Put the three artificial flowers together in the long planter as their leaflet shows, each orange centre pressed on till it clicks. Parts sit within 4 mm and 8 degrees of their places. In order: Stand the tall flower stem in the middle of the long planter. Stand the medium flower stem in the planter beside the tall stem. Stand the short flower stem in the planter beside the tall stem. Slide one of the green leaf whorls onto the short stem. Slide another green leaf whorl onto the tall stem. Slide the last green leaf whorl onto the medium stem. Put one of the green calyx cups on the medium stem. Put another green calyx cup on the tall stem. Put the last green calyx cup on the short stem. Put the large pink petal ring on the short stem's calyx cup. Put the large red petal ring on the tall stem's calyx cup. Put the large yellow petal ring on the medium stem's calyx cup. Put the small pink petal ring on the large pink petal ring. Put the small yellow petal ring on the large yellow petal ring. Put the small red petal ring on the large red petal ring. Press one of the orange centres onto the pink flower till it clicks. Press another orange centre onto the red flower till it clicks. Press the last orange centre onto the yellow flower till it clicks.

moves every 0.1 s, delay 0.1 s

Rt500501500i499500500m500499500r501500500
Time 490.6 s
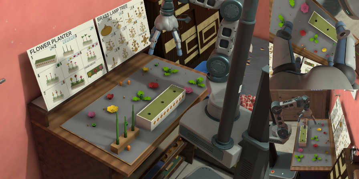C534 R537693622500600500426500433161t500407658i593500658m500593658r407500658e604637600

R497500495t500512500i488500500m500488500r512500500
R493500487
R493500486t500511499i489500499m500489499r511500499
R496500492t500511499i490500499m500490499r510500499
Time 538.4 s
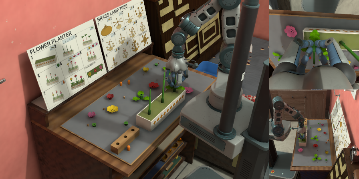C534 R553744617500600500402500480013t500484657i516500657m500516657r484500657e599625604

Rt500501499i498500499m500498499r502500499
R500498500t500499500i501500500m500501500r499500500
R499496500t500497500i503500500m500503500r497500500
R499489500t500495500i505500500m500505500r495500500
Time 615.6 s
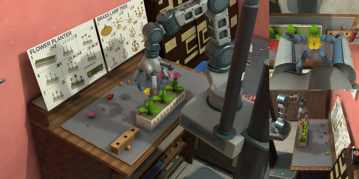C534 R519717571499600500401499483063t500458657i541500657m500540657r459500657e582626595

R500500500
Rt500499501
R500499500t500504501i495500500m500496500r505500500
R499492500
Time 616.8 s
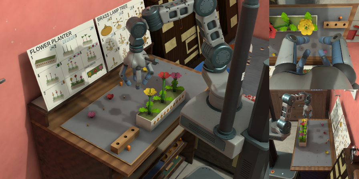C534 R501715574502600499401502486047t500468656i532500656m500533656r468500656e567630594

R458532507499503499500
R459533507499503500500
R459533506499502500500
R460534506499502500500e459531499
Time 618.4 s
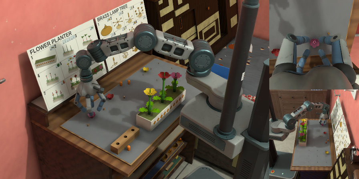C534 R450758583508599493400508496050t500466658i534500657m500534657r466500657e512668592

R500513498500504500500
R499516499500504500500
R500515500
R500509500500501500500
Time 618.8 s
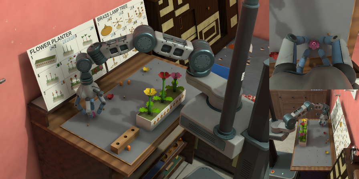C534 R450762582508599493400508500050t500466658i534500657m500534657r466500657e511670591

hold
hold
hold
Rt500505500i496500501m500496501r504500501
hold
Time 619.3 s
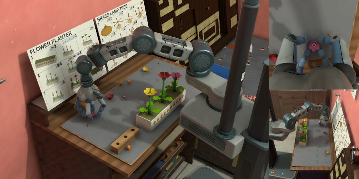C534 R450765582508599492400508501050t500466658i534500657m500534657r466500657e511671591

Rt500506500i496500500m500496500r505500500
Rt500505500i494500500m500494500r506500500
Rt500503499i496500499m500496499r505500499
Rt500502499i496500499m500496499
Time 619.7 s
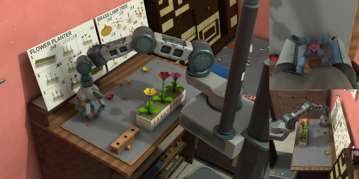C534 R450765582508599492400508501038t500473658i529500658m500529658r472500658e511671591

hold
hold
R501491501
R503482503
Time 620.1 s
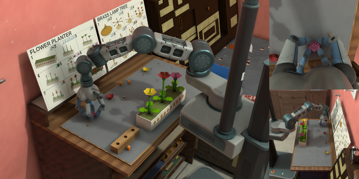C534 R450765582508599492400508501037t500473657i528500658m500529658r472500658e511671591

R510477509500501501500
R518477516
R526477524500501500500e527481518
R532477529500502499500e531478520
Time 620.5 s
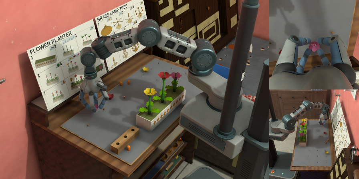C534 R455755587506600493400507502037t500473657i528500658m500529658r472500658e516664594

R536477531e534476520
R538477530500502499500
R539477529
R539477528499502499500
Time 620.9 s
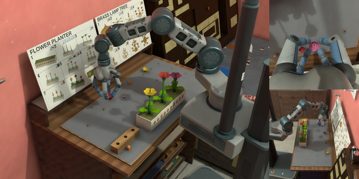C534 R471745600506600493400507505037t500473657i528500658m500529658r472500658e531654602

R540478526
R542479525500502499500
R544479522
R545479519500502499500
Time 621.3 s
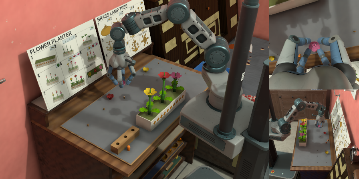C534 R491735612506600492401507508037t500473657i528500658m500529658r472500658e552641609

R546480516
R547481514500501499500
R548481510500502499500
R549480507
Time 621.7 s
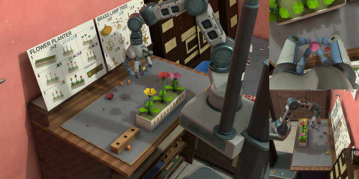C534 R509727617506600492401507510037t500473657i528500658m500529658r472500658e567635610

R549480505499502499500
R549481503499502499500
R550482501500502499500
R550485499
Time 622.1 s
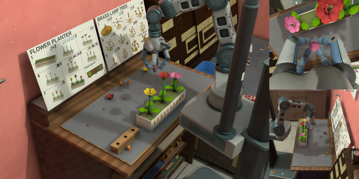C534 R530719619506599492401507513037t500473657i528500658m500529658r472500658e588628607

R548492498500501499500
R543499498499502499500
R531506498
R519510499
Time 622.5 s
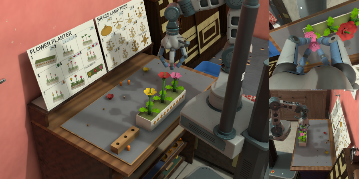C534 R549717618505599492401507515037t500473657i528500658m500529658r472500658e607624602

R508507500
R502502500
hold
R500500500
hold
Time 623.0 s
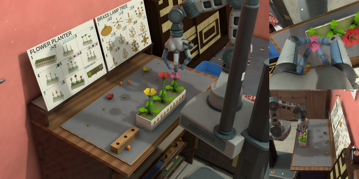C534 R553719618506599491401507515037t500473657i528500658m500529658r472500658e610624601

R500503501498501501500
R500506501495501502500
R501506501
R500505501
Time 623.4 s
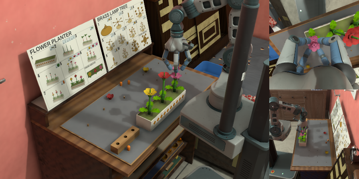C534 R553721618505599487401507516037t500473657i528500658m500529658r472500658e609624602

R500505500
R500505500
hold
hold
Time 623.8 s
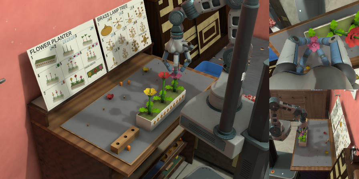C534 R553723618504599487401507516037t500473657i528500658m500529658r472500658e608625602

hold
R500504500
R500508500
R500509500
R500508500
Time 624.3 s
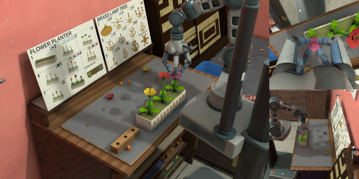C534 R553725618505599487401507516037t500473657i528500658m500529658r472500658e608625603

hold
hold
hold
Rt500501500i498500499m500499499r502500499
R500499500t500501500i499500500m500501500r499500500
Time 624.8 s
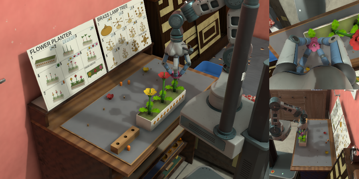C534 R553727618504599487401506516037t500473657i528500658m500529658r472500658e607625603

R500498500t500498500i502500500m500502500r498500500
R500496500t500495500i505500500m500504500r496500500
R500489500t500493500i507500500m500506500r493500500
R499483502i505500500m500504500r495500500
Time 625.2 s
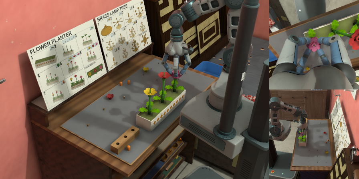C534 R553726618504599487401506516041t500471657i530500658m500531657r470500658e607625603

R495484509i502500500
R491489518
R484497531500499500500
R480505540501498500500e472510521
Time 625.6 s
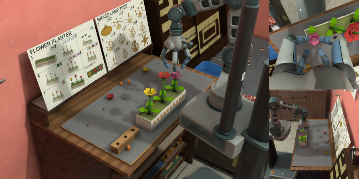C534 R551719622504599487401506516050t500466657i535500658m500534658r466500658e607625603

R478513544501498499500
R479519545501498500500
R478524545502498500500
R478526544502498500500
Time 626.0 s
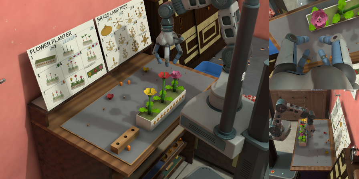C534 R542724640505599487401507513050t500466657i535500658m500535658r465500658e594629614

R479526543502498500500
R478527543502498501500
R478527543502498501500
R478527543502498500500
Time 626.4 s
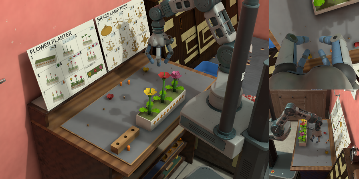C534 R533735659506599488401507510050t500466657i535500658m500535658r465500658e580638627

R479528543503498500500e473533526
R479529543503498500500
R480529541502498500500
R480528537502498501500
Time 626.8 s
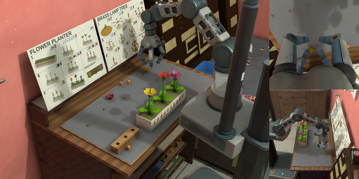C534 R525747677507599490401508507050t500466657i535500658m500535658r465500658e568652639

R485525528
R492519518
R496511508
hold
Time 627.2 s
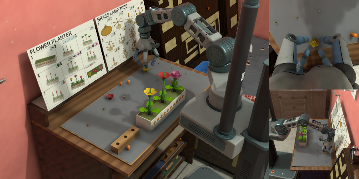C534 R519757689507599491400508505050t500466657i535500658m500535658r465500658e559665647

R500500500
hold
hold
R500501499500506500500
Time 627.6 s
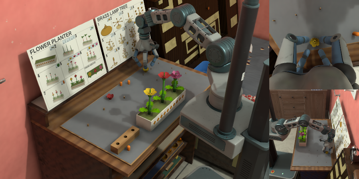C534 R518758690507599492400507505050t500466657i535500658m500535658r465500658e559665647

R500503498500512500500
R500504498500514500500
R501504498500514500500
R501506499500509500500
